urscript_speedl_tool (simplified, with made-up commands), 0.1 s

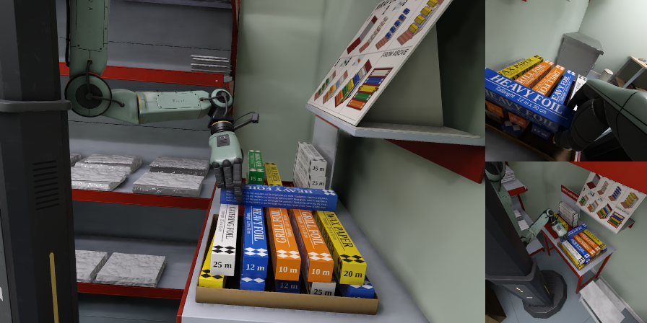R 13 305 863, 25 97 -1, -2 0 -100, 28, tips 19 24 149, 19 89 150, 8 53 89, -14 49 79. Base. Camera 1210, 2 25 97, 100 -7 0

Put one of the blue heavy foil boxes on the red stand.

speedl(in_tool([0.000, 0.000, 0.000, 0.00, 0.00, 0.00]), a=5)
rq_move(203)
set_thumb([0.010, 0.016, -0.008])
set_index([0.001, -0.014, 0.000])
set_middle([0.000, 0.000, 0.000])
set_ring([0.000, 0.000, 0.000])
set_base([0.000, 0.000, 0.00])
